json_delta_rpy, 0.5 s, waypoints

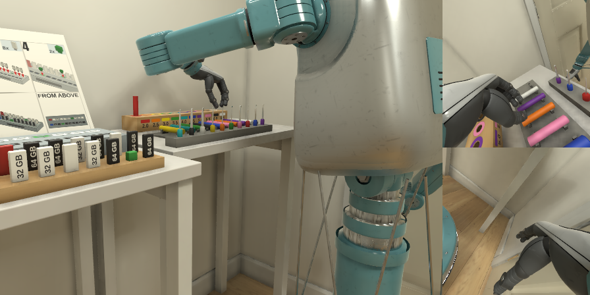R 151 -290 422, 1 0 -100, 100 1 1, 96, tips 15 -12 123, 21 106 124, 4 106 125. L 516 108 884, -23 -18 -96, -22 97 -13, 20, tips 15 -29 124, 24 -65 126, 6 -65 125. Base. Camera -417 802 962, 78 -59 -19, -60 -80 2

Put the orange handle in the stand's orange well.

{"right": {"position": {"x": 0.0, "y": 0.0, "z": -0.1}, "thumb": {"thumb_x": 0.0, "thumb_y": 0.1, "thumb_z": 0.0}, "index": {"index_x": 0.0, "index_y": -0.1, "index_z": 0.0}}, "left": {"position": {"x": -14.1, "y": -5.2, "z": -38.8}, "rotation": {"roll": -5.8, "pitch": 13.4, "yaw": -3.3}, "thumb": {"thumb_x": 0.1, "thumb_y": 0.1, "thumb_z": 0.0}, "index": {"index_x": 0.0, "index_y": -0.3, "index_z": 0.0}, "middle": {"middle_x": -0.7, "middle_y": 0.5, "middle_z": 0.0}}}
